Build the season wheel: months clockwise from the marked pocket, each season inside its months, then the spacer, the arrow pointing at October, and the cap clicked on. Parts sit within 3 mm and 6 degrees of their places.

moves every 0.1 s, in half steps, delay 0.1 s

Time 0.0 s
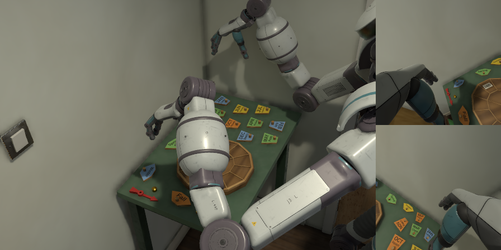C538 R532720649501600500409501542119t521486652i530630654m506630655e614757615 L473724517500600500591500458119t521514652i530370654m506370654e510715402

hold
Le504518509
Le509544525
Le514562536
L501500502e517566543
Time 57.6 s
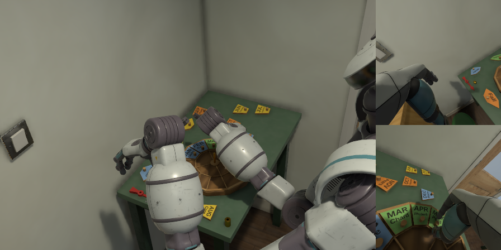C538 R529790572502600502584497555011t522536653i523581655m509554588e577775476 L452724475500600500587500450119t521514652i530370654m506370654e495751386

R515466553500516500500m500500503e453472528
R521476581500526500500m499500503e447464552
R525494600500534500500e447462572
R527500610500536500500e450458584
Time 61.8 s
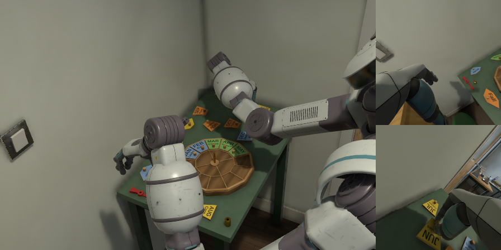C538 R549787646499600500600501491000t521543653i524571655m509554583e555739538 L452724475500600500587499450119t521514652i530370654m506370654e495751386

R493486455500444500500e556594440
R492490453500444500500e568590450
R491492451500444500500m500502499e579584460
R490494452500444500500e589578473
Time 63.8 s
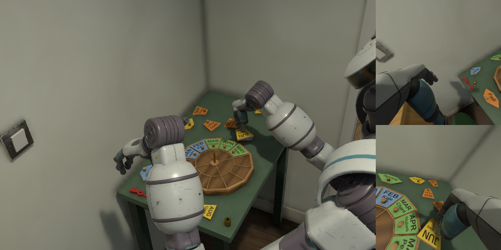C538 R539780595501600498463502593000t521543653i524571655m509556579e632786523 L452724475500600500587500450119t521514652i530370654m506370654e495751386

R490498454496444502500
R492502453496444502500
R490500454498444501500
R490502454498444501500
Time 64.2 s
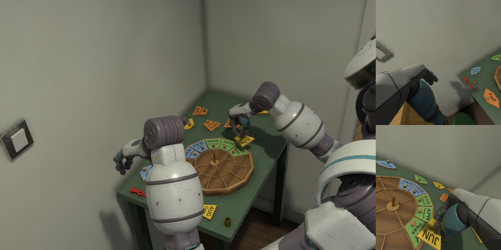C538 R537780586502600497433503574000t521543653i524571655m509556579e641785527 L452724475500600500587499450119t521514652i530370654m506370654e495751386

R490502454497444499500
R490502454496444500500
R490502454497444499500
R491508451497444499500
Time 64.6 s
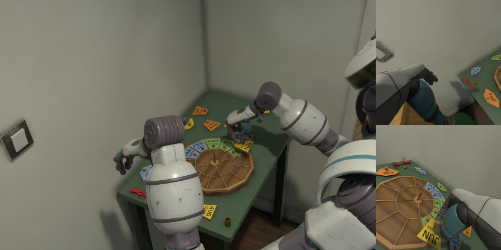C538 R535781574504600498407504536000t521543653i524571655m509556579e648782533 L452724475500600500587500450119t521514652i530370654m506370654e495751386

R490510452498448501500t504513496e508488523
R491516456496458502500e504496509
R492522462497472499500
R494524476497486499500
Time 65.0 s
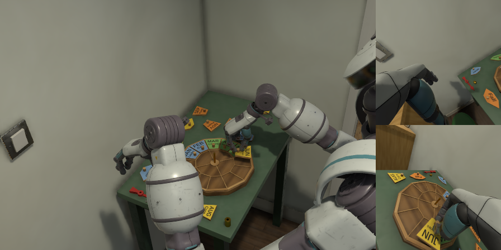C538 R533783564504600499400504500000t522543653i524571655m509556579e650780537 L452724475500600500587500450119t521514652i530370654m506370654e495751386

R496518491
hold
hold
R500500500
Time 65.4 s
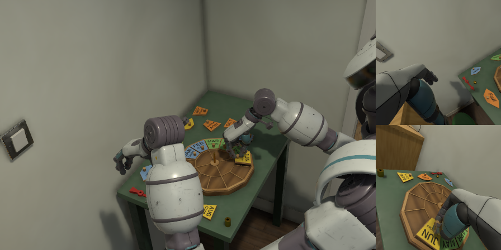C538 R532787561505600499400505494000t522543653i524571655m509556579e651780537 L452724475500600500587500450119t521514652i530370654m506370654e495751386

hold
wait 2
R502508504498494496500
R502516504498490495500
R502518504499494494500
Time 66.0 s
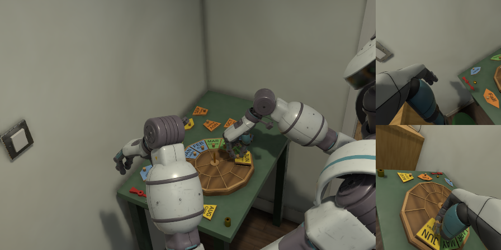C538 R532787560505600498400505494000t522543653i524571655m509556579e651780537 L452724475500600500587500450119t521514652i530370654m506370654e495751386

R501514502
R497506499500500500500
R495502498499500503500
R496500500501500506500
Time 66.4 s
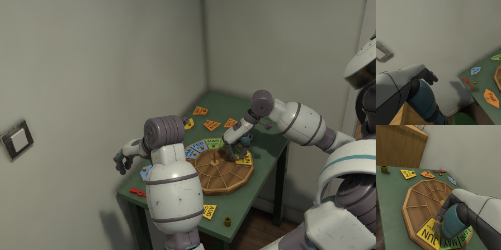C538 R532790561508600498401508490000t522543653i524571655m509556579e650779538 L452724475500600500587500450119t521514652i530370654m506370654e495751386

R498502501501500508500t501510497i501490497
R503504501500500509500t500503499i500497499
R504504500500500511500t500499500i500501500
hold
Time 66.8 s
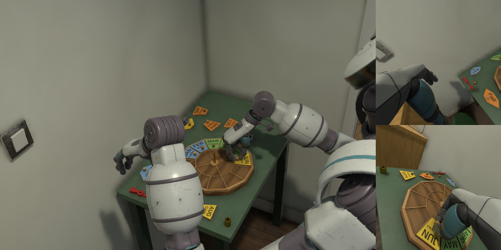C538 R531790561504600498401504490001t522543653i524571655m509556579e652780537 L452724475500600500587500450119t521514652i530370654m506370654e495751386

Ri500501500
R500504500t500499500i500501500
R500504500498500501500t501497500i500503500
Rt500493500i499506500m500499503
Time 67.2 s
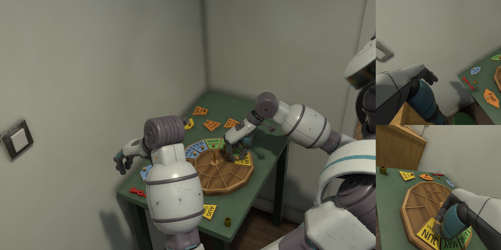C538 R532790561500600498401500490003t522541653i524574655m509556579e654780535 L452724475500600500587500450119t521514652i530370654m506370654e495751386

Rt500492500m500499504
Rt499492501m500499509
Rm500500505
R503494503t499495501
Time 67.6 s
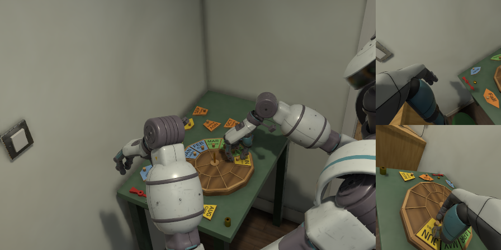C538 R532790561500600498401499490010t522537652i523579655m509555584e654780535 L452724475500600500587500450119t521514652i530370654m506370654e495751386

R506482508500504500500m500500503
R515474528500516500500t499500500
R525472550500532500500t500504500e505502491
R531478560500544500500m500500503e506508480
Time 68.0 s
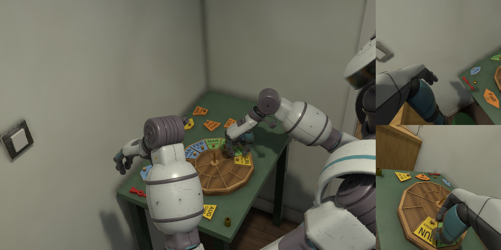C538 R534787565500600498400500498014t521533653i523580655m509555589e655780536 L452724475500600500587500450119t521514652i530370654m506370654e495751386

R531486560500552500500e505512472
R529492559502554499500e500514470
R529492559502556499500m500500502
R531494559502556499500
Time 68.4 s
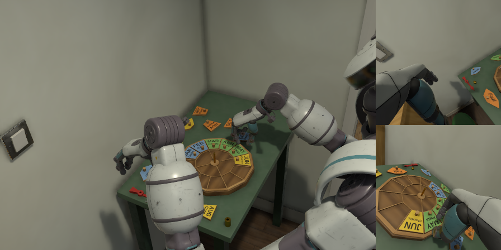C538 R539784577499600498404499529011t521536653i523580655m509555592e655782531 L452724475500600500587500450119t521514652i530370654m506370654e495751386

R531496559502556499500
R529498559501556497500
R529498559501556497500
R529498559502556499500
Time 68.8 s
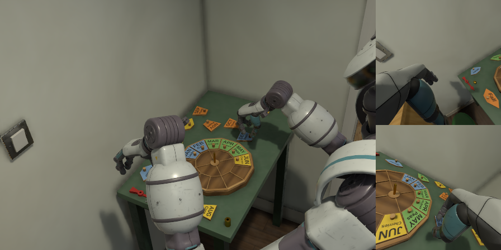C538 R547783591498600498427500569011t521536653i523580655m509555593e652785525 L452724475500600500587500450119t521514652i530370654m506370654e495751386

R529500559504556498500
R529500559503556497500
R529500559501554497500
R529500559501554497500
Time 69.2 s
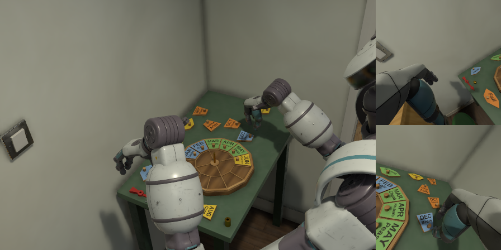C538 R553782603498600499460500592011t521536653i523580655m509555593e645787522 L452724475500600500587500450119t521514652i530370654m506370654e495751386

R529500559501556497500
R527500560501556497500
R527502560501556497500
R529502559501556497500
